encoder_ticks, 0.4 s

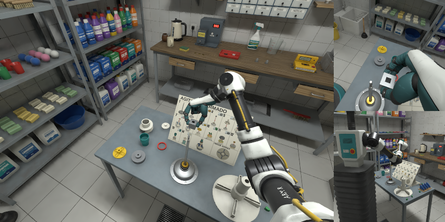R joints 33 32 91 75 -104 -17, 487 -281 349, -29 30 -91, 72 69 -1, 25, tips 14 26 124, 24 65 126, 6 66 125, -10 42 56, -22 42 51. Torso joints 455. Base. Head -18 42. Camera 72 -30 845, 71 -23 -67, -31 -95 0
2424,2416,3081,2898,869,1852,25,14,26,124,24,65,126,6,66,125,-10,42,56,-22,42,51,455,0,0,2048,1844,2527

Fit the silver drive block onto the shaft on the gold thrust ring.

2400,2419,3119,2905,878,1876,10,16,43,119,22,55,123,6,57,122,-11,42,56,-21,42,51,455,0,0,2048,1844,2526
